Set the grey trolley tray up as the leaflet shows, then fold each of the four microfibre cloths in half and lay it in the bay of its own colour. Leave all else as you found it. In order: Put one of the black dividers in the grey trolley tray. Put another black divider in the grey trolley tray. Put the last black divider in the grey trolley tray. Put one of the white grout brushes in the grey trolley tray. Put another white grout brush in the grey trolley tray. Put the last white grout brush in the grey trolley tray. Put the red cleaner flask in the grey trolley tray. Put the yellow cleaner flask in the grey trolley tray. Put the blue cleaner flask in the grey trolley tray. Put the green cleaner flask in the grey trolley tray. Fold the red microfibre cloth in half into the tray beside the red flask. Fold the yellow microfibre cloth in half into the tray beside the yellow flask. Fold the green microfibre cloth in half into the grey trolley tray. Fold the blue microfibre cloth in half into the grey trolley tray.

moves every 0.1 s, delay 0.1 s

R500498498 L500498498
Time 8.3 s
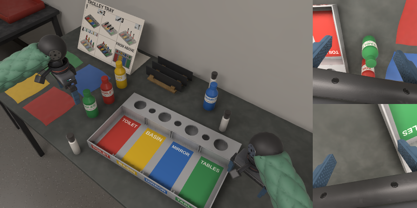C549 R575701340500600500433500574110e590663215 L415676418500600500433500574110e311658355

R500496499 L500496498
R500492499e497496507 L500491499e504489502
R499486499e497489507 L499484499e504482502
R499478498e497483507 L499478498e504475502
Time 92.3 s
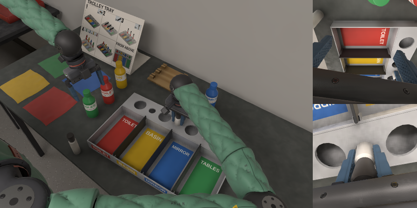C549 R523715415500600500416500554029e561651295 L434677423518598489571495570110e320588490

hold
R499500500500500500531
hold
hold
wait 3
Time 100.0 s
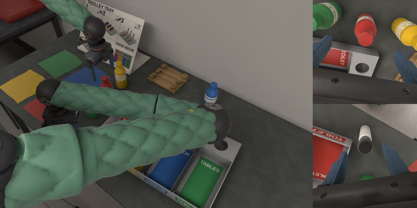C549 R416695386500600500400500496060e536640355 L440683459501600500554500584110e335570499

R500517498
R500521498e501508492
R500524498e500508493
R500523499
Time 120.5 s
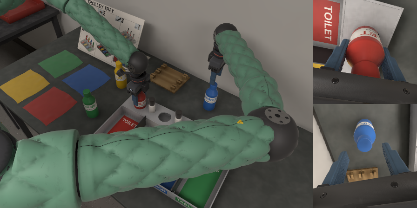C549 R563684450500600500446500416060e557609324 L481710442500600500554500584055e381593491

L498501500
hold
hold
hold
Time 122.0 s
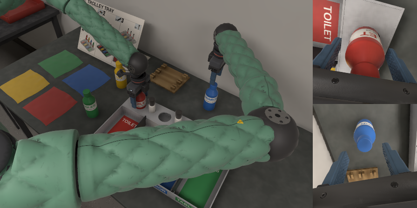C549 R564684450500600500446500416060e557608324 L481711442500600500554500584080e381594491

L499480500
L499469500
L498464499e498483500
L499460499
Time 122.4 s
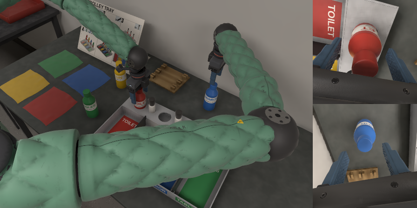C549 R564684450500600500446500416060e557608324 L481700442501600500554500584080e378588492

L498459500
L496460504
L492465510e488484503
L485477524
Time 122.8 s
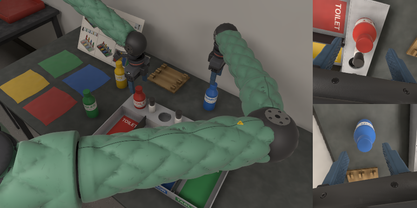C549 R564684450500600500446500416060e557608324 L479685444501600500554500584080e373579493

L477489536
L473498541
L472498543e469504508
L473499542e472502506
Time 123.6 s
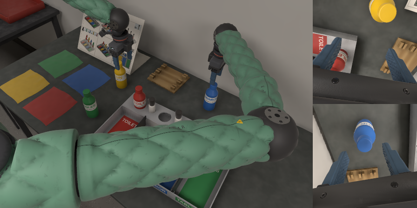C549 R564684450500600500446500416060e557608324 L459682478500600500554500584080e344577499

L479510532
L487517518
L494522508
L498526501
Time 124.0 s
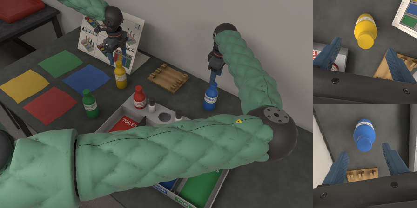C549 R563683450500600500446500416060e557608324 L453689487501600499554500584080e338582500

L499527499e516516500
L500526499e515516500
L499526499e514518500
L499526499
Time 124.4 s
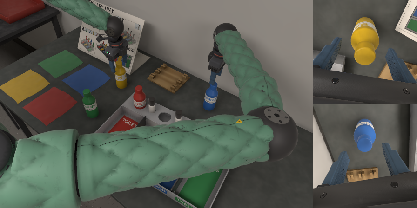C549 R564683450500600500446500416060e557608324 L454701487500600500554500584080e341587500

L499526499
L499522500
L499515500
L499507499
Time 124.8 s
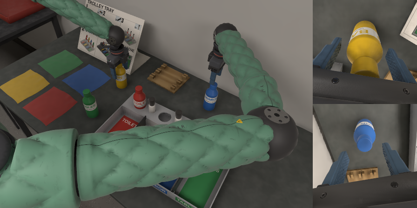C549 R563684450500600500446500416060e557608324 L454711487500600500554500584080e343593500

L499501499
hold
hold
hold
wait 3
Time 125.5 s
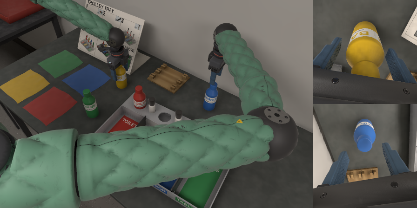C549 R564684450500600500446500416060e557608324 L454711487500600500554500584080e343593500

L499499499500500500460
L499499499500500500460
L499498499500500500460
L499498500500500500460
L499499500500500500460
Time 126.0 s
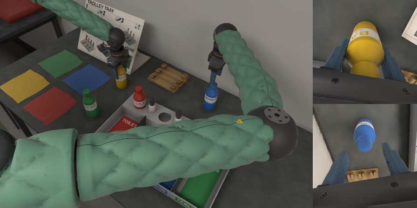C549 R564684450500600500446500416060e557608324 L454711487500600500554500584055e343593500

L499499500501500500490
L499499499501500500490
L499499500500500500490
hold
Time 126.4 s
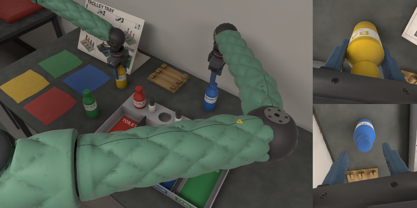C549 R564684450500600500446500416060e557608324 L454711487500600500554500584055e343593500

hold
hold
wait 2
R499500499501500500520 L499489499
R499502500e497505508 L499479499e503492500
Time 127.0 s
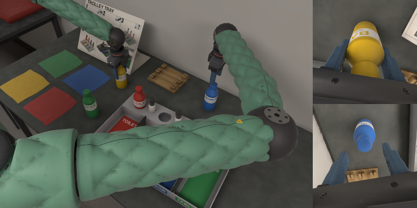C549 R564684450500600500446500416060e557608323 L454710487500600499554501584055e343593500

R499504499500500500500e496507511 L499466499e500485499
R498505499 L500458498e500482499
R498507499e496508512 L502456496
R499507500 L506458491
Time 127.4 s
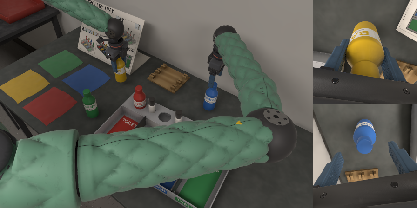C549 R563687450500600500446500416080e557610324 L454696486500600500554500584055e340584500

R500505500 L515459484
R499508499 L521463476
R499507499 L526465470
R499507500 L528467467e535488494
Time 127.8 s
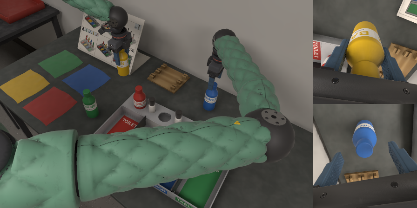C549 R563690450500600500446500416080e557611324 L462680478500600500554500584055e346577499

R499507499 L529468467e537488493
R499506499 L530468466e537489492
R499506499 L529475465e539494491
R498506500 L530480464e541498490
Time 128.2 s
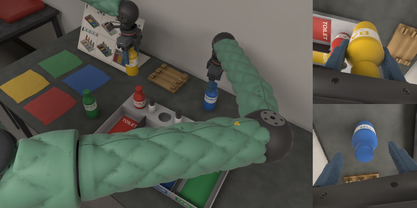C549 R564694450500600500446500416080e556612325 L475669463500600500554500584055e360570495

R498506500 L529489464e542502489
R498506500 L529496464e543505488
R499506500 L529499463e545507486
R499506500 L529500463e544508485
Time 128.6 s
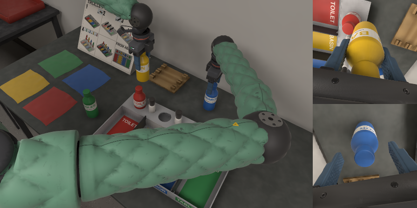C549 R564697450500600500446500416080e556614325 L488667448500600500554500584055e376569491

R498507499 L528501463e543509484
R498506500 L529500463e544510482
R498506500 L528499464e542510481
R498507500 L527501465e540513481
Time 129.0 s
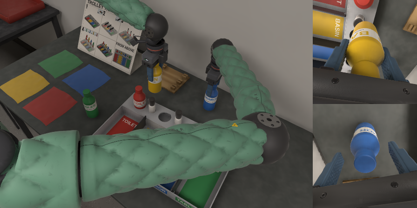C549 R564701450500600500446500416080e555616326 L501668433499600500554501584055e393570483

R498506500 L522507472e535515483
R498506500 L514514480
R498506500 L507519489
R498506500 L501522496
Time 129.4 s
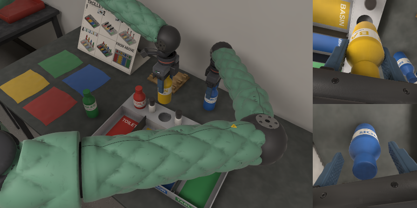C549 R564704450500600500446500416080e555617327 L509674424500600500554500584055e403575479

R498506500 L498523499
R498507500 L498524500e510519496
R498506500 L499523500
R499506499 L499524499
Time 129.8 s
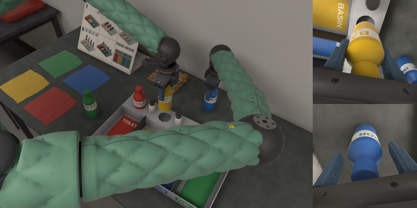C549 R563708450500600500446500416080e554619327 L509685424500600500554500584055e405580478

R499506499 L498523500
R498506500 L498522500
R498505501 L498519500
R499503500 L498513500
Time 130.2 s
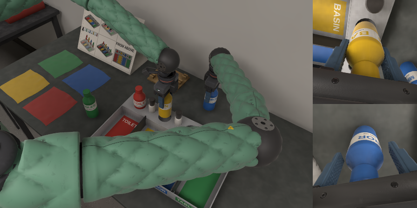C549 R563711450500600500446500416080e554621328 L509695424500600500554500584055e406587478

L499506500e508509495
L499500499e506504496
Le505506497
hold
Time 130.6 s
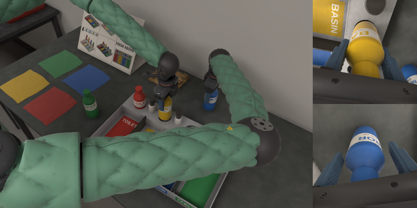C549 R563712450500600500446500416080e554621328 L509697424500600500554500584055e407588477

R498499500
hold
hold
L498498500
L498499500
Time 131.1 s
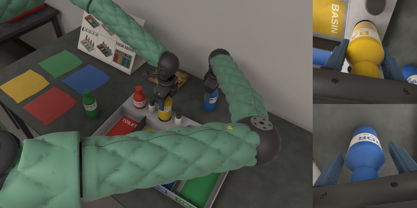C549 R563712450500600500446500416080e554621328 L509697424500600500554500584055e407588477

L498501500
L499502500
L499502500
L498502500
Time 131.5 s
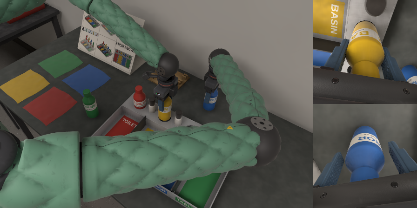C549 R563712450500600500446500416080e554621328 L509698424500600500554500584055e407589477

L498503500
L498502499
L499502499
hold
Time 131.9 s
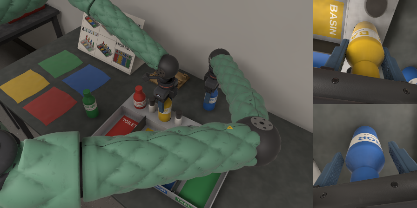C549 R563712450500600500446500416080e554621328 L509701424500600500554500584055e407590477

L499499500
hold
L498498500
hold
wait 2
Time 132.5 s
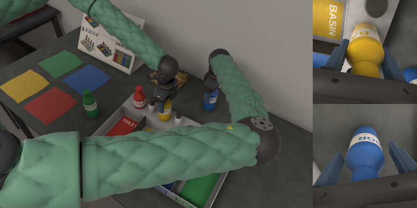C549 R563712450500600500446500416080e554621328 L509701424500600500554500584055e407591477

L499500499
L499503499
L498507500
L498509500
L498510500
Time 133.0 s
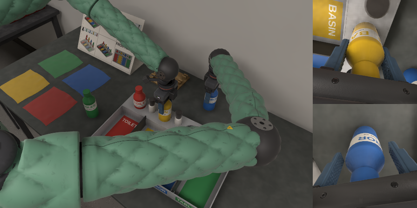C549 R563712450500600500446500416080e554621328 L509704424500600500554500584055e408593477

L499510500
L499508500e507510495
L499506499e507510495
L499504499e505510496
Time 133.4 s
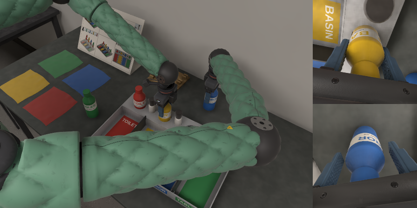C549 R563712450500600500446500416080e554621328 L509709424500600500554500584055e409595476

L498503500
L498501500
hold
L498501500
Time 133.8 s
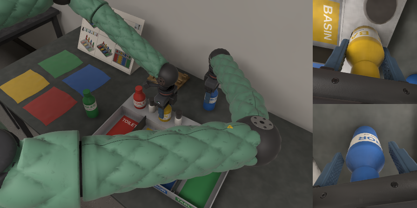C549 R563712450500600500446500416080e554621328 L509710424500600500554500584055e409596476

hold
hold
hold
R499498500500500500460 L498502499501500500525
R499498500500500500460
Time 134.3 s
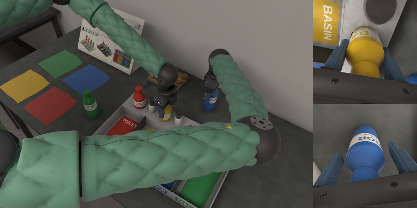C549 R563712450500600500446500416080e554621328 L509710424500600500554500584055e409596476

R498498499500500500460
R498498499500500500460
R499498500500500500460 L498499500
R499498500500500499490
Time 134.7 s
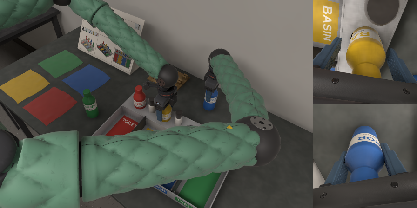C549 R563712450500600500446500416055e554621328 L509711424500600500554500584080e409596476

R499498500500500499490
R499498500500500500490
hold
hold
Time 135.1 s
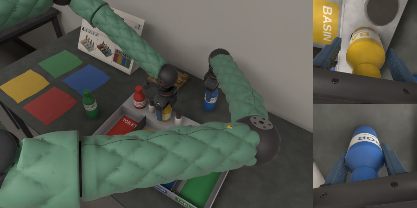C549 R563712450499600500446499416055e554621328 L509711424500600500554500584080e409596476

hold
hold
L499490500
L499479500
L498467500
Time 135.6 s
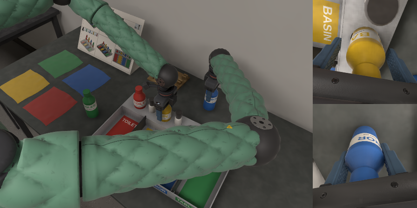C549 R563712450500600500446499416055e554621328 L509709424500600500554500584080e408594476

Re497506510 L498461499e498483502
L499457500e499480500
L498458499e497483501
L496457501e495483502
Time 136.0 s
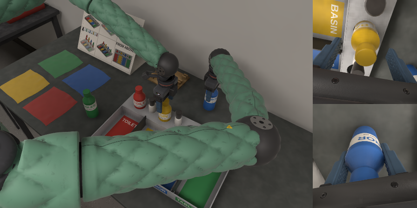C549 R563712450500600500446500416055e554621328 L509693424500600500554500584080e406584478

L491460503500499500500e491482504
L478467509500495500500e481485510
L466475514499491500500e471490516
R498498500 L456483519499489500500e463490519
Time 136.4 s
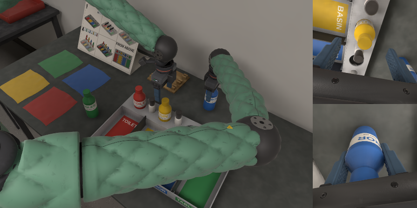C549 R563712450500600500446500416055e554621328 L503678426500600501550499587080e396575482

R498497500 L452488520500489500500
R499490499 L450490521500489500500
R499482499 L450491521500488501500
R499473500 L451491520500488501500e457495515
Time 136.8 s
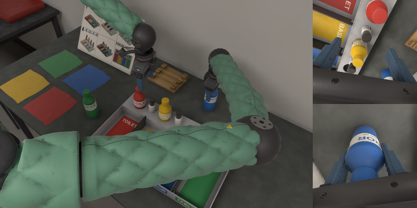C549 R563710450500600500446500416055e554619327 L484674435501600500536500593080e377570490

R498466499 L450490520500488501500e456494513
R497463498 L450490519500489500500e453495512
R496465494 L449491520500489500500e451499511
R490475486 L451491518500489500500e454499508
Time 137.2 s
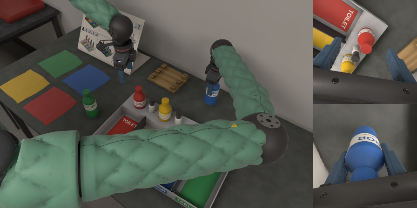C549 R563697450500600500446500416055e556614324 L463670443501600500519500598080e355566496

R485483476 L450492518500489501500e451500507
R481492470 L451493515500487501500e452501505
R481495467 L452494513500485501500e453501503
R480498466 L452493513500483500500e451502501
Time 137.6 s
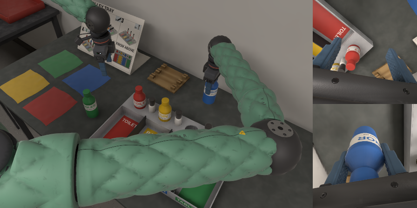C549 R557692439500600500446500416055e559611312 L443667451500600500501500600080e332564497

R480498467 L452495512500482500500e451504499
R479499467 L450495511500481500500e448505497
R479499467 L451496509500481501500e449506496
R480498466 L450496509499481501500e448509493
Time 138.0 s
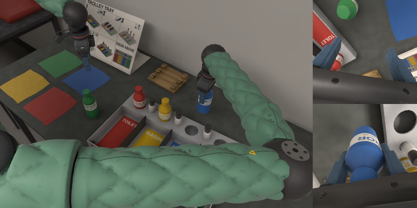C549 R549692426500600500446500416055e561611300 L423665455501600500474500597080e308565496

R480498466 L450496509500482501500e448509490
R479499466 L450496509500482500500e444510487
R481499468 L451496508500482500500e443515485
R486501476 L450495509500481500500e441527481
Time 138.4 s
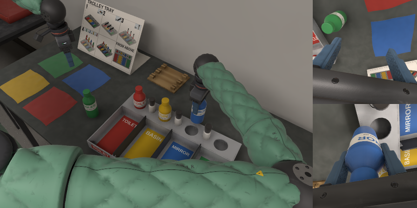C549 R541692412500600500446500416055e561610288 L402664459501600500450501586080e282570490

R491504485 L449496509500481501500e441529478
R495507493 L449497509500481501500
R498508497 L452497509500482501500
R499509499 L460497507500485500500
